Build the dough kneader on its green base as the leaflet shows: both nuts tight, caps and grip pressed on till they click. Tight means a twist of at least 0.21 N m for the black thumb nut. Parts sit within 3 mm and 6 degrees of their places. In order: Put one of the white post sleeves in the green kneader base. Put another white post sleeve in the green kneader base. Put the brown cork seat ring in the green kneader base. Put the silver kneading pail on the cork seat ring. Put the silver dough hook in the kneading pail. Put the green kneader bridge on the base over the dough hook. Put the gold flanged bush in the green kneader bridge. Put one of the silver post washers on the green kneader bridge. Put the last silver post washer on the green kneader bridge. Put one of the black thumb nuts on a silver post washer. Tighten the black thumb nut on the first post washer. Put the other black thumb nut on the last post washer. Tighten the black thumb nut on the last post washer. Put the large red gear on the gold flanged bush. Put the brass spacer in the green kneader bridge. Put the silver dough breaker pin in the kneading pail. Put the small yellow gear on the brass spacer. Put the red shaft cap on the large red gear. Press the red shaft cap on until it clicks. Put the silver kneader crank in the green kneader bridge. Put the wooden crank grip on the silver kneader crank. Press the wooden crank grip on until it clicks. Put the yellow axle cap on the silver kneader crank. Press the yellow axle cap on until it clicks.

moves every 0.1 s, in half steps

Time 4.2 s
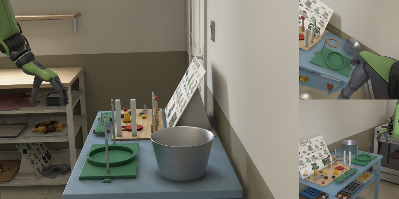C514 R416584602500600500598500478096t515488623i521606624m504606625r487607622e381471574

hold
B497500504
B490500515
B479499531
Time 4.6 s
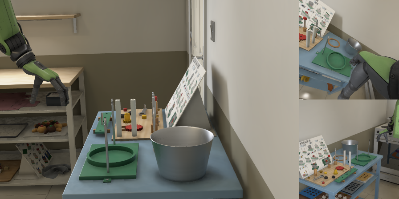C514 R416584604500600500598500481096t515488623i521606624m504606625r487607622e381471575

R498498503 B469499546
R497496505 B460498557
B454497566
B449497573
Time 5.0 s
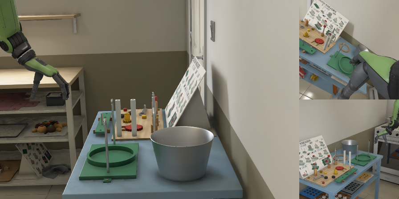C514 R412584623500600500600500498096t515488623i521606624m504606625r487607622e383470588

B447496575
B448497574
B451497571
B456497562
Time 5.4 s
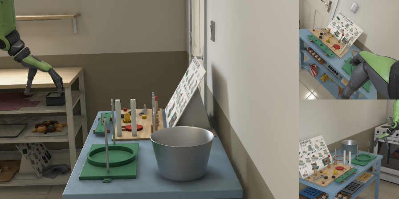C514 R401584644500600500598500519096t515488623i521606624m504606625r487607622e381470604

B463498554
B472499540
B482499525
hold
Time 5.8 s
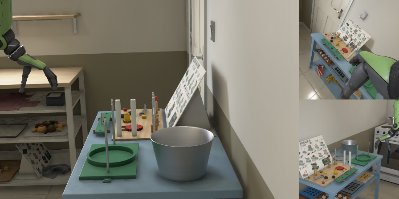C514 R394584654500600500595500530096t515488623i521606624m504606625r487607622e378470613

R503502499 B507499490
B523499471
R504502498 B534498457
B536498456
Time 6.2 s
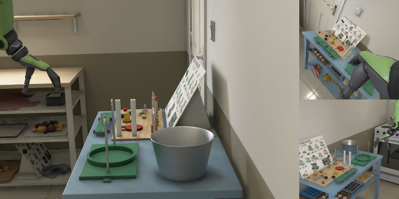C514 R400584645500600500598500521096t515488623i521606624m504606625r487607622e380471607

B528499465
B514499484
R492496502
hold
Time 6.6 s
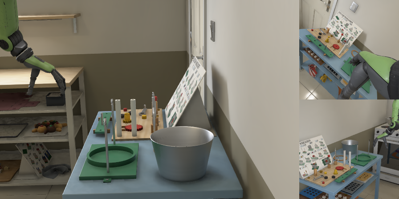C514 R404584641500600500599500516096t515488623i521606624m504606625r487607622e382471603

R496498502
hold
hold
hold
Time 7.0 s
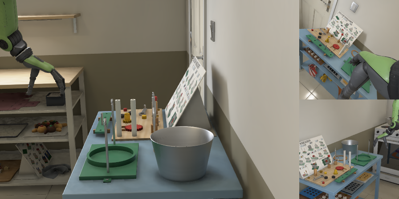C514 R405584641500600500599500516096t515488623i521606624m504606625r487607622e382471603

hold
hold
hold
hold
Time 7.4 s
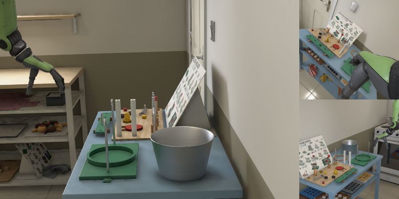C514 R404584641500600500599500516096t515488623i521606624m504606625r487607622e382471603

B500500500
Ri501500500r500494501
Ri502500500m501500500r500467498
Rm502500500r502438474
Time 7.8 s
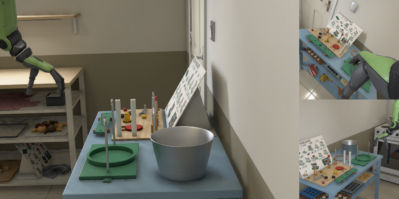C514 R404584641500600500599500516096t515488623i522605624m504606625r487585622e382471603

Ri502500500m502500500r502444453
Rr504469450
Rr502492472
hold
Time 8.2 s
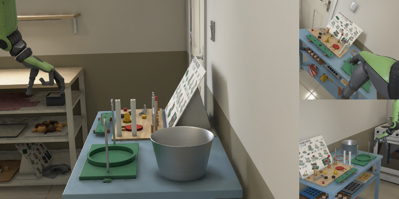C514 R404584641500600500599500516096t515488623i524605624m506606625r490539571e382471603

Rr500500495
R505498496t500507501i500490501m500492500
R512494489500502496500t500512501i500485501m500488500
R524486477499502490500t500512501i500486500m500488500
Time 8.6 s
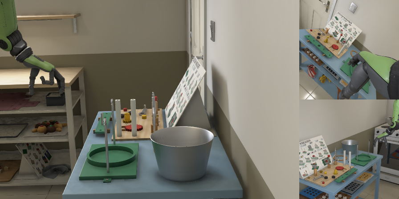C514 R406583640502600500599498516083t515497624i524593626m506597625r490540566e381471601

R534480465500504486500t500513500i500489500m500488500
R542476453500504481500t500513500i500488500m500488500
R544472445500506478500t500513500i500487500m500488500
R542472441498508477500t500512500i500488500m500488500
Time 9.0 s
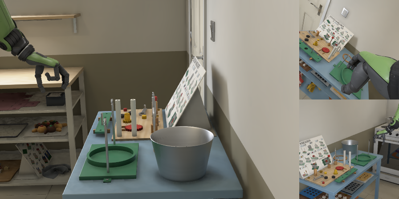C514 R415578630516599500598484512054t515512624i524578625m506583625r490540566e369475586

R538474441498508477500t500511500i500495500m500488500
R533476445500508478500t500509500i500495500m500495500
R528480449499510480500t500502500m500495500
R524482451499510480500t500502500m500497500
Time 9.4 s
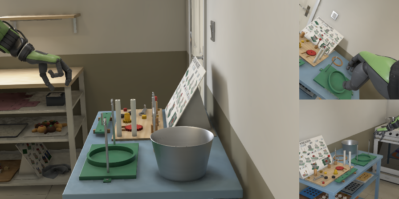C514 R422573618530595497595470506038t515520624i524572625m506574625r490540566e352488571

R521486456497510482500t501509498i499495499m500494498r500500499
R516490463499510483500t500501500i500499500m500498500
R515494469499510483500t501511498i499494499m500494499
R514496474500510486500t499497501i500502501m500501501
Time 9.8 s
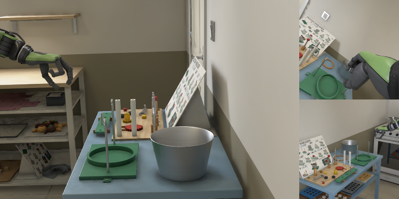C514 R427571611542591494591458499026t516527623i523568625m506568625r490540565e338507564

R516498479499512487500r500500501
R517500485500512488500
R518502490500510488500
R520502494501510491500t500499500
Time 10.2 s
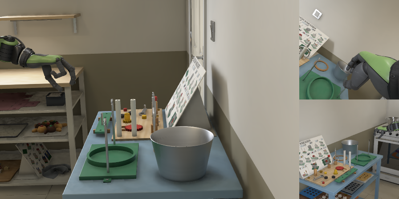C514 R430571607548587490587451493033t515523624i523571626m506571625r490540566e329528566

R522504500501510491500
R523506505502510494500
R525506509500510496500
R527506513502510497500
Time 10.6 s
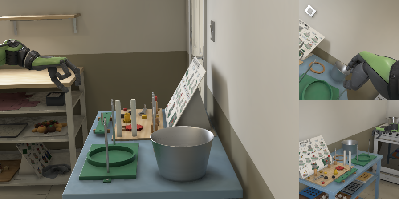C514 R435573608550586488584448486033t515522624i523571626m506571625r490540566e327549575

R530508517503508499500
R533510519503508502500
R535512523502506504500
R536514525504504505500
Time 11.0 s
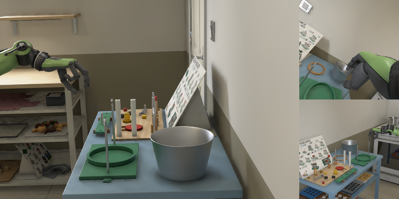C514 R442576613548587487584450480033t515522624i523571626m506571625r490540566e333565589

R536516530505504508500
R538516534504502509500
R541518540504500512500
R542520546504498512500
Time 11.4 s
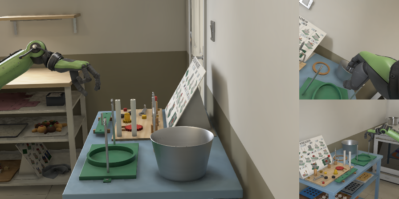C514 R450580620541590490588457478033t515522624i523571626m506571625r490540566e342574605

R541522550505496515500
R541524555504494517500
R541524559504492517500
R537524564504490517500
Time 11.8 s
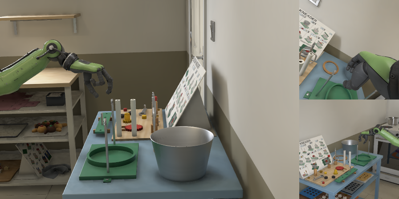C514 R458585632531595494593469481033t515522624i523571626m506571625r490540566e353577621

R537524569503488518500
R534526574501486520500
R531524577501484520500
R527522581501482520500
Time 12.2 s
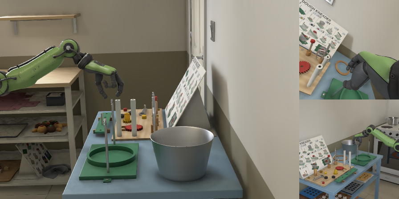C514 R464590648517599498598483491033t515522624i523571626m506571625r490540566e364575636

R523520583501482520500
R518520580503482518500
R514518575501482517500
R508514562500484514500
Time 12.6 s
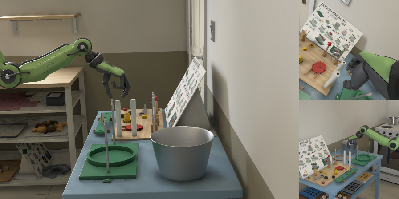C514 R467594664504600500600496505033t515522624i523571626m506571625r490540566e372570648

R506508546501488510500
R502506530500492504500
R500502514
hold
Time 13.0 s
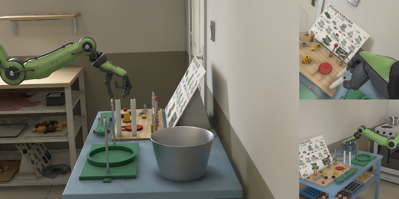C514 R467595669500600500600500510033t515522624i523571626m506571625r490540566e374567653

hold
hold
hold
R499512502
R497526501
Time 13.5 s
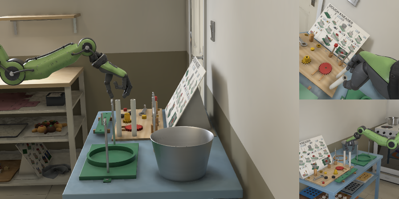C514 R467597669500600500600500510033t515522624i523571626m506571625r490540566e374567653

R497532501
R500530500500500500500
R500528500
R499526502
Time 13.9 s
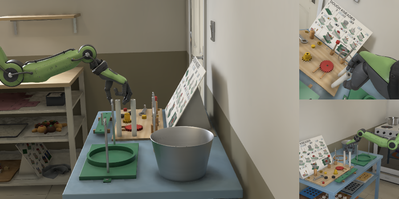C514 R467603669500600500600500510033t515522624i523571626m506571625r490540566e373569653

R499516502
hold
hold
hold
Rt500505500i500493500m500495500
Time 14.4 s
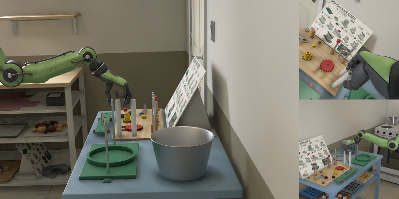C514 R467605669500600500600500510033t515523624i523571626m506571625r490540566e372569653

hold
Rt500505500i500493499m500495500
Rt500505500i500493499m500495500
Rt500504500i500494500m500495500
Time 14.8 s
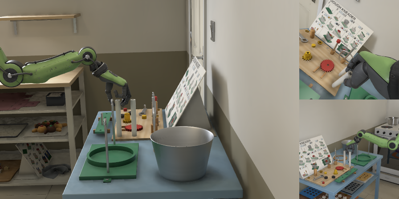C514 R467605669500600500600500510019t515529624i523562625m506564625r490540566e372569653

Rt500504500m500495500
Rt500502500i500495500m500495500
Rt500499500i500500499m500495500
Rm500495500
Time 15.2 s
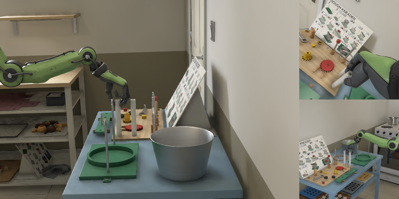C514 R467604669500600500600500510015t515529625i524559625m506558626r490540566e372569653

Rm500494500
Rt501507499i500496500m500499499r500500499
Rt501511497i500494499m500499498r500500497
Rt500508499i500496500m500502499
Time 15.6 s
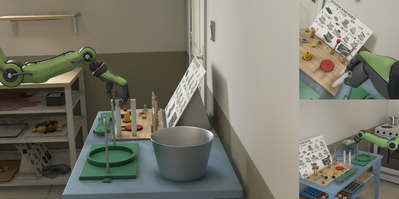C514 R467604669500600500600500510012t515531624i524559626m506557625r490540565e372569653

Rt500507498i499496499m500499499r500500497
Rt501507498m500498499r500500497
Ri499495498m500497499r500500497
Rt502507498r500500497
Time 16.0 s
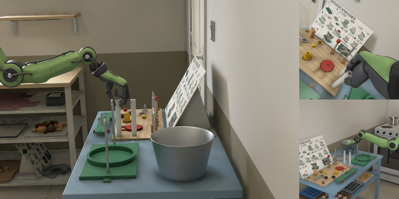C514 R467605669500600500600500510012t514531624i524559626m506557625r490540561e372569653

R500486500t502508498r500501497
R500460500i499495498
R500428500r500501498
R500404500i498494498r500501498
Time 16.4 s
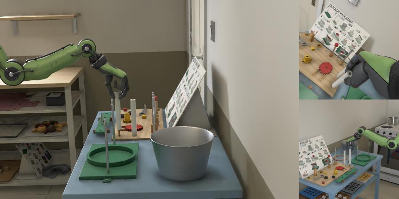C514 R467594669500600500600500510012t515531624i524559625m506557625r490541558e373568653

R500392500t502510498m500497499
R500388500t502511497i498493498r500501499
R500388496499502502500r500501499
R499388490499504502500
